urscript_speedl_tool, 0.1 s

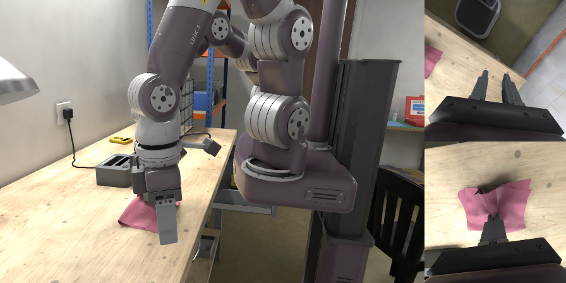R -154 355 713, 0 100 1, -10 1 -100, 3. L -65 277 434, 8 100 2, 23 0 -97, 32. Base. Camera 562, 1 27 96, 100 -4 0

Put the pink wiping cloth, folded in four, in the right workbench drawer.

speedl(in_tool([-0.002, 0.000, -0.160, 0.00, 0.00, 0.00]), a=5) # right
rq_move(255) # right
speedl(in_tool([0.000, 0.000, 0.000, 0.00, 0.00, 0.00]), a=5) # left
rq_move(169) # left
set_base([0.000, 0.000, 0.00])
